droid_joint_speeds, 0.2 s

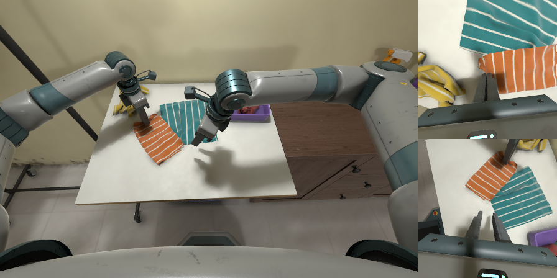R joints 77 25 -89 125 66 -74 31, 476 39 928, 13 35 -93, 94 -35 0, 30. L joints 63 42 -70 95 72 -92 -3, 619 266 843, -2 -2 -100, -79 -61 3, 3. Torso joints 733. Base. Head 0 56. Camera 127 1 1446, 56 0 -83, 0 -100 0

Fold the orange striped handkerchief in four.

[0.00, 0.00, 0.00, 0.01, 0.00, 0.00, 0.00, 0.77, 0.04, 0.01, 0.02, 0.08, 0.03, -0.06, 0.06, 0.96, 0.000, 0.000, 0.000, 0.00, 0.00, 0.00]
